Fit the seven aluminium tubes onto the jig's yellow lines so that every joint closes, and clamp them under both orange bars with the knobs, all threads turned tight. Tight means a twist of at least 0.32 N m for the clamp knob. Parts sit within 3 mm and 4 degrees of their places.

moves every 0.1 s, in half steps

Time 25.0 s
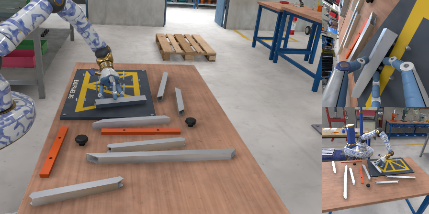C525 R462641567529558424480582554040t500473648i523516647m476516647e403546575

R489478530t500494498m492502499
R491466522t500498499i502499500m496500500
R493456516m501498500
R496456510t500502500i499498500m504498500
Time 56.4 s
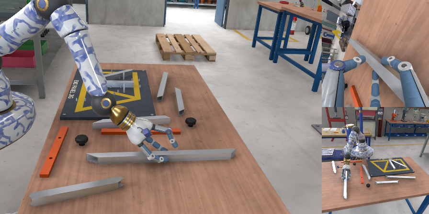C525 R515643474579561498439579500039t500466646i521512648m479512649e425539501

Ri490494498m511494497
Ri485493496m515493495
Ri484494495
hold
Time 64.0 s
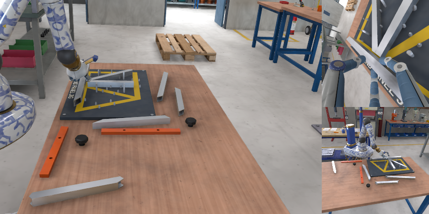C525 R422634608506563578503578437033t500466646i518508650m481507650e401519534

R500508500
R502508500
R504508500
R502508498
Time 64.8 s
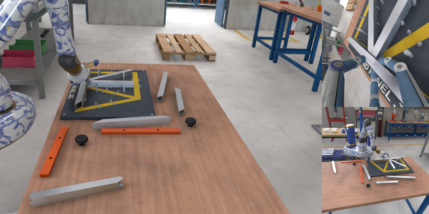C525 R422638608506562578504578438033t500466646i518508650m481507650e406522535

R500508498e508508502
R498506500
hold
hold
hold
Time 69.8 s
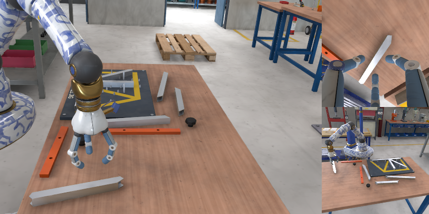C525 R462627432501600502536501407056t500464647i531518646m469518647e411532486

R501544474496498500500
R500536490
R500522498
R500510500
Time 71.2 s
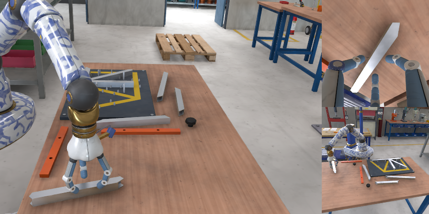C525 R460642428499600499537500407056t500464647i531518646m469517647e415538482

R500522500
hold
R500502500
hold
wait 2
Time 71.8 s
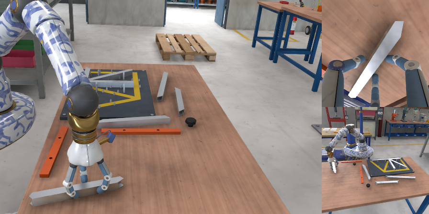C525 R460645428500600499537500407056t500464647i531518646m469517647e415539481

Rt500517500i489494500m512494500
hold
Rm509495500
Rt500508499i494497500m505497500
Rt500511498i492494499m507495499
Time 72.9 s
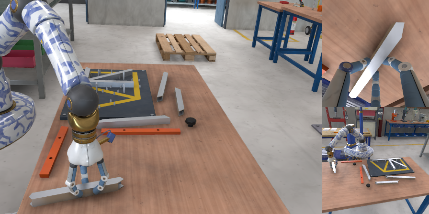C525 R460645428500600499537500407032t500478647i521514648m479513647e415539481

hold
R500482500
R500462500
R500444500
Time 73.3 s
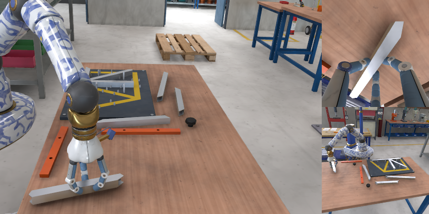C525 R460641428500600499537500407032t500478647i521513648m479514647e414537482

R500434500
R500440500
R500452500
R500468500
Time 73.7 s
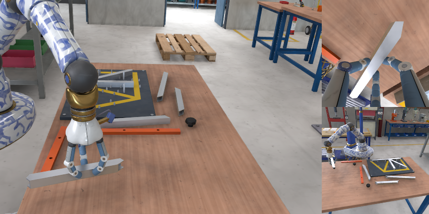C525 R460629428500600499537499407032t500478647i521513648m479514647e411532484

R500480500
R500488500
hold
hold
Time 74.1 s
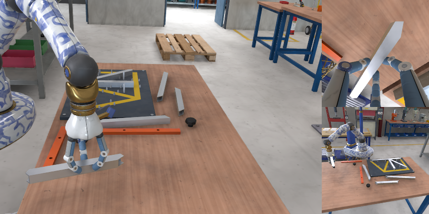C525 R460626428500600499537499407032t500478647i521513648m479514647e410532485

hold
R500494502e496492494
R500480502e496480496
R500464500e498468500
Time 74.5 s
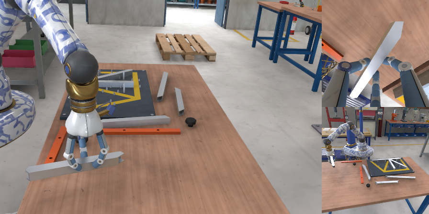C525 R460623428500600499537500407032t500478647i521513648m479514647e410530484

R500456500e500460500
R498458500e500458500
R498470500e502466500
R500486500e502484498
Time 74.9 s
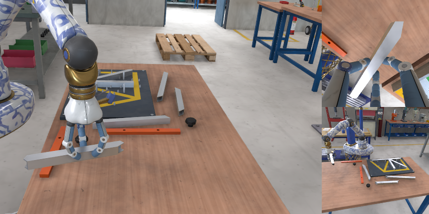C525 R459616428500600499537500407032t500478647i521513648m479514647e410521484

hold
hold
hold
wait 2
B505502500
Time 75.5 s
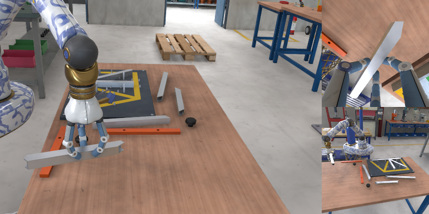C525 R460616428500600499537500407032t500478647i521513648m479514647e410521484

B513506500
B523511500
B531515500
B537518500
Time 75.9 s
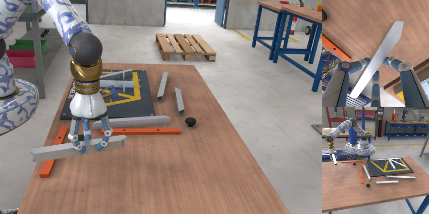C525 R461616435500600500537500407032t500478647i521513648m479514647e412521494

B541520500
B543521500
B545521500
B543521500
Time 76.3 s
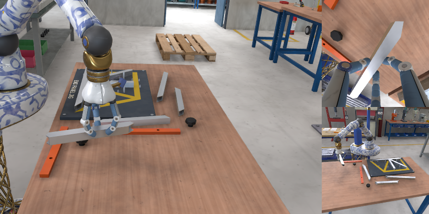C525 R464616456500600499537500407032t500478647i521513648m479514647e415521515

B539519500
B533516500
B526512500
B518509500
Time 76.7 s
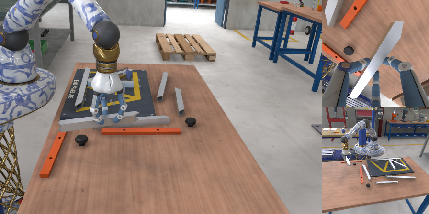C525 R467616475500600499537499407032t500478647i521513648m479514647e418521532

B509504500
hold
hold
hold
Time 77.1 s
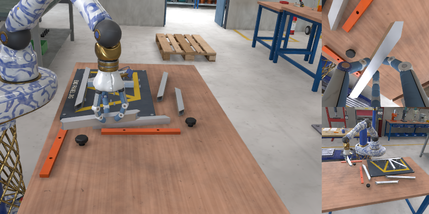C525 R468616477500600499537500407032t500478647i521513648m479514647e418521534

hold
hold
hold
R497500520500490500500
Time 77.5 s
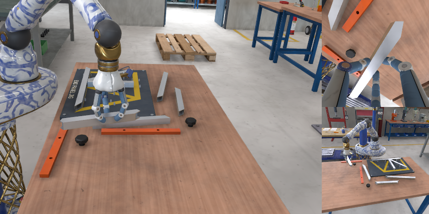C525 R468616478500600499538500408032t500478647i521513648m479514647e418521534

R492502542500478500500
R489502565500466500500
R486504581500456500500
R484504591500452502500
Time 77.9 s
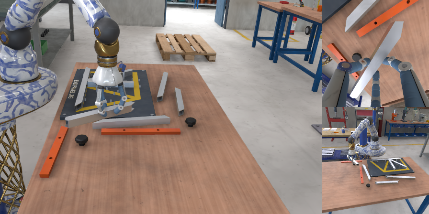C525 R465617493500600499563499422032t500478647i521513648m479514647e414514540

R484504595500450502500
R482506597500448502500
R482506597500448502500
R482506597502448502500
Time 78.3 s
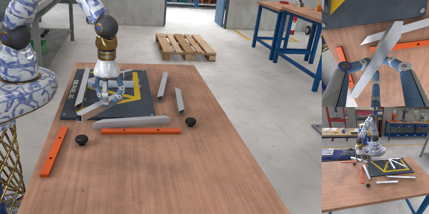C525 R462619515500600499588499453032t500478647i521513648m480514647e407508549

R482506595502448502500
R484506595500450500500
R484506597500450500500
R482506595502450502500
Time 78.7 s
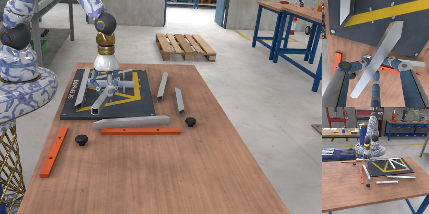C525 R458621536500600499600499491032t500478647i521513648m480514647e402503556

R482506595502448502500
R484506597500448502500
R482506597500448502500
R482506597502448500500
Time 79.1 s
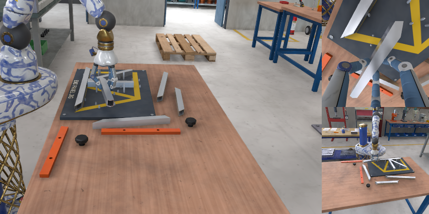C525 R455622558500600499595500531032t500478647i521513648m480514647e399501562

R482506595502448500500
R484506595502448500500
R484506597502450502500
R482504595500450502500
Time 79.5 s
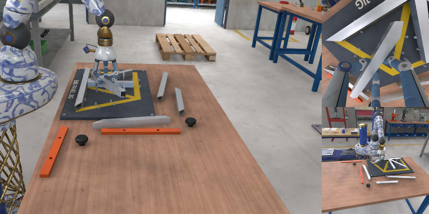C525 R452624577500600500579500562032t500478647i521513648m480514647e398501567

R484506593500450500500
R486506585502454500500
R487504575502460500500
R489504561502466500500e514506509
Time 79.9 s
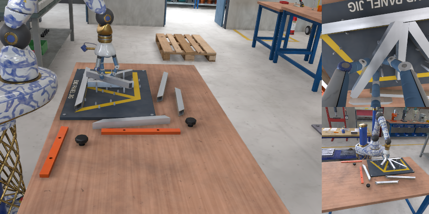C525 R449626597500600500549500587032t500478647i522513648m480514647e400502572

R492506546502474500500e514506505
R495508528500484500500
R497508516500492500500
hold
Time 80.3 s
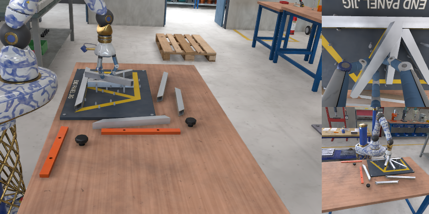C525 R448628603500600500539500592032t500479646i522513648m480514647e403503574

R500500500
hold
hold
hold
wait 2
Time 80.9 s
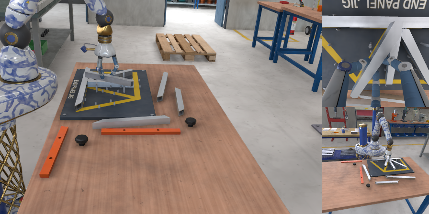C525 R448628603500600500539500592032t500478646i522513648m480514647e403504574

R510504498506502496500
R516510495510504494500
R512516497
R506522500502502500500
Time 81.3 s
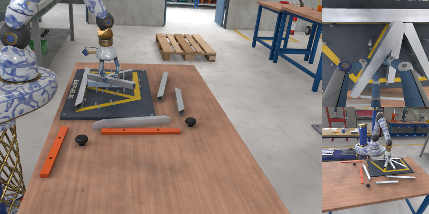C525 R450631603502600504541495591032t500479646i522513648m480514647e405504573

R502520500
R500512498
hold
R498500500500500498500
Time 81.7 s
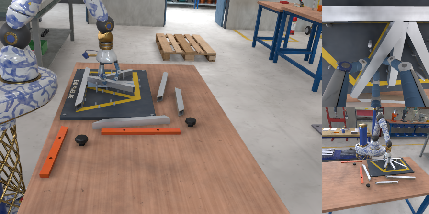C525 R450634603502600505542495591032t500478646i522513648m480514647e408506573

R500498502
hold
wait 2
R500500500
R500506500
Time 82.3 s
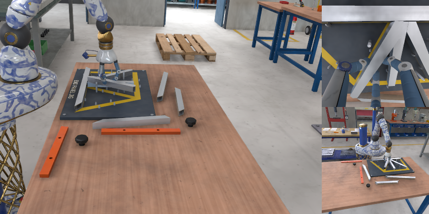C525 R450634603503600505542495591032t500478646i522513648m480514647e408506573

R500508500
R498508500
R498508500
R498510502
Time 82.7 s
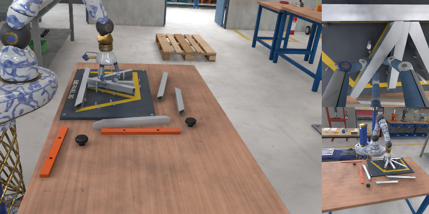C525 R450636603502600505541495591032t500478646i522513648m480514647e410507574

R498510502
R498508500
R498508500
R500508500
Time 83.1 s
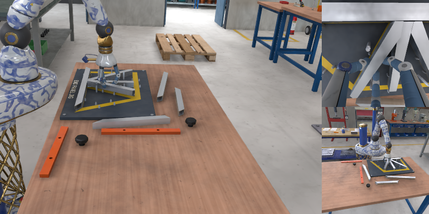C525 R450639603502600505542495591032t500478646i522513648m480514647e411508575

R500508500
R500508500
R500508500
R500504500
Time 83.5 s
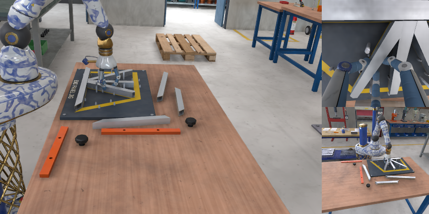C525 R450641603502600505541495591032t500478646i522513648m480514647e413509576

hold
hold
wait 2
Rt500489500i511506500m490506500
Rt500483499i512507499m488507499
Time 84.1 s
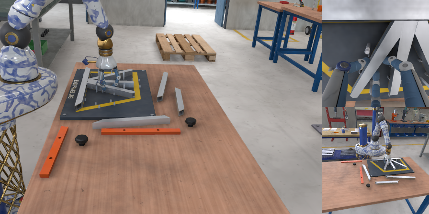C525 R450641603503600505542495591039t500474646i525514648m477515647e413509576

Rt500482499i512507499m488507499
R500500500t500492500i508505500m491505500
R500502500t500504501i501501500m498500500
Rt500508501i498499500m501498500
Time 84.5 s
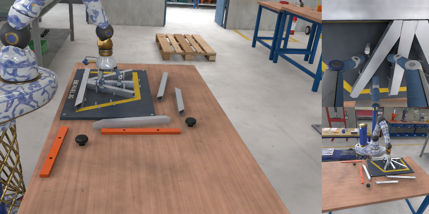C525 R450641603503600505542495591060t500465646i534520647m467521647e413509576

Rt500507500i497498499m502497500
hold
hold
hold
R500478500t500495500
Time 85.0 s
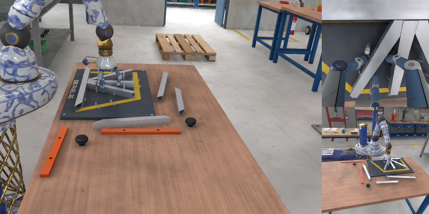C525 R450641603503600505542495591053t500470646i531518647m469518647e413509576

R500456500
R506442498500502500500
R520440495500506500500t500498500
R554460488500520500500
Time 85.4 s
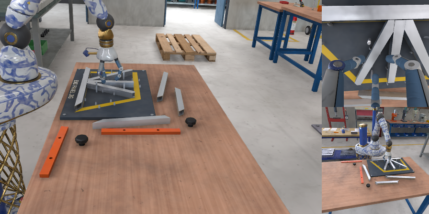C525 R451631603503600505543494590056t500465646i531518647m469518647e405504573

R585484482502532500500
R601498480502538500500
R603500479500540500500
R603500479500540498500
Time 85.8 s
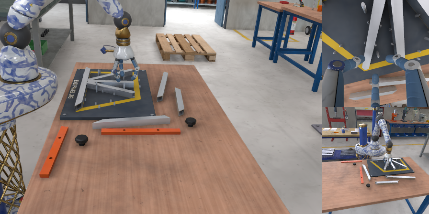C525 R472628598504600504566494574056t500464646i531518647m469518647e415510572

R603502477500538498500
R605502475502540498500
R605500477502540498500
R603500479500540496500
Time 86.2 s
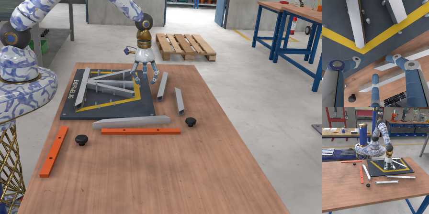C525 R495628593505600504586494551056t500464646i531518647m469518647e427520573

R603500479500540496500e552558502
R605500479502540496500
R603502477502538496500
R595506480502536496500
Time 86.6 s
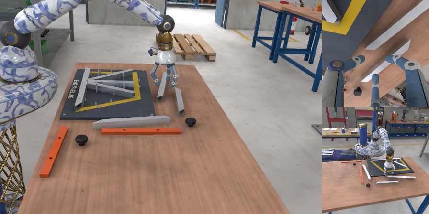C525 R515628588507600503596492527056t500464646i531518647m469518647e439535574

R583512484502532496500
R564520489500524498500
R544528494500516498500
R524528497
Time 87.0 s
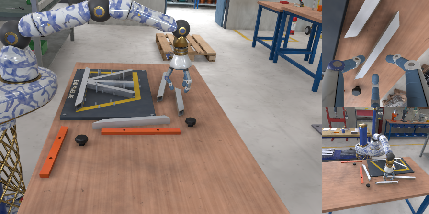C525 R532632585508600501600492504056t500464646i531518647m469518647e448554575

R508520498500502498500
R502510498500502498500
hold
hold
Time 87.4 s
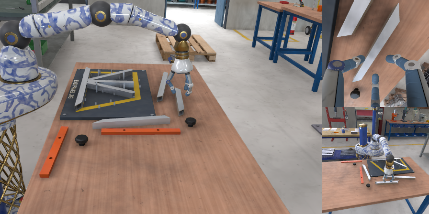C525 R534635584509600501600491502056t500464646i531518647m469518647e449556575

hold
hold
R496516496
R494532490498500498500
